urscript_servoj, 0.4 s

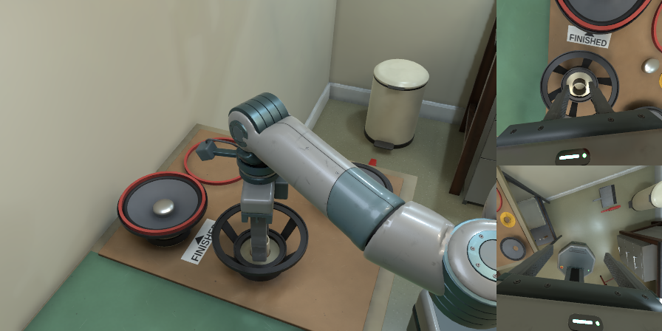R joints 115 12 -85 94 -65 98 -96, 521 31 351, 0 0 -100, 0 -100 0, 128. L joints -35 74 44 102 -101 100 -137, 369 689 65, 0 0 -100, 68 -74 0, 48. Torso joints 654. Base. Camera -43 1068 729, 57 -49 -65, -67 -74 -2
servoj([1.9984, 0.2138, -1.4783, 1.6351, -1.1376, 1.7158, -1.6685]) # right
rq_move(0) # right
servoj([-0.6162, 1.2916, 0.7627, 1.7736, -1.7708, 1.7388, -2.3898]) # left
rq_move(160) # left
set_torso([0.654])
set_base([0.000, 0.000, 0.0000])

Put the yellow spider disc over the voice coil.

servoj([-0.5997, 1.3081, 0.8232, 1.7834, -1.7440, 1.8161, -2.3701]) # left
rq_move(154) # left
set_base([0.000, 0.000, -0.0003])
